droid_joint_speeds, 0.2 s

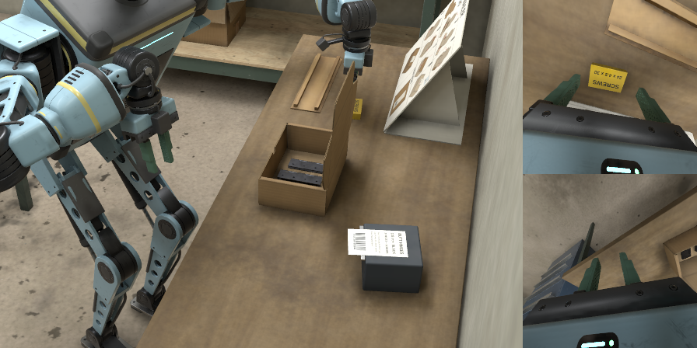R joints 120 53 -69 132 92 -103 78, 414 -215 174, 20 0 -98, 0 100 0, 35. L joints 107 74 -75 107 87 -93 62, 464 425 64, -1 0 -100, -49 87 0, 101. Torso joints 351. Base. Camera 1385 -1112 1119, -50 63 -60, 78 62 0

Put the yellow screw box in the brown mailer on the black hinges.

[0.00, 0.00, 0.00, -0.01, 0.00, 0.00, 0.00, 0.68, -0.29, -0.14, -0.10, -0.19, -0.21, 0.33, -0.06, 0.12, 0.000, 0.000, 0.000, 0.00]
